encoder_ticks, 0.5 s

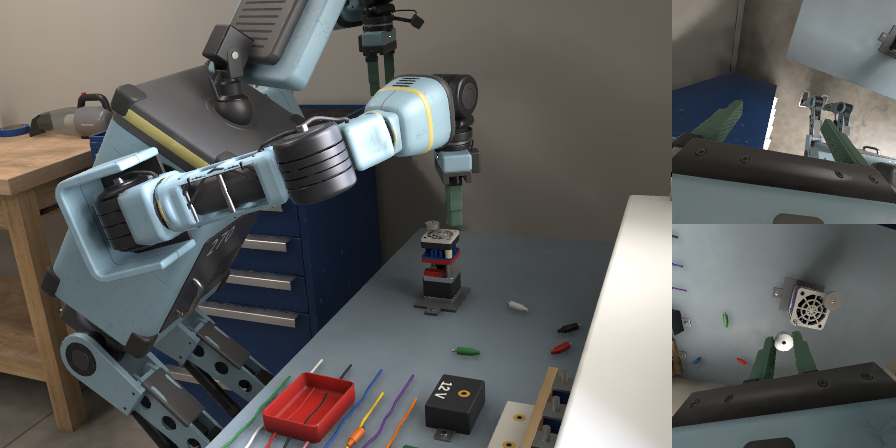R joints 140 7 -89 75 -76 96 -130, 542 14 180, 0 0 -100, -33 94 0, 25. L joints 58 125 10 113 -45 105 -155, 308 417 342, 0 0 -100, 0 -100 0, 110. Torso joints 284. Base. Camera 783 -1174 599, -34 88 -33, 94 33 -9
3641,2125,1032,2901,1186,3142,564,25,2703,3474,2156,3336,1540,3240,286,110,284,0,0,2048

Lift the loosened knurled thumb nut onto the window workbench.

3632,2175,959,2855,1189,3091,1204,20,2702,3474,2157,3335,1541,3241,285,110,283,0,0,2048
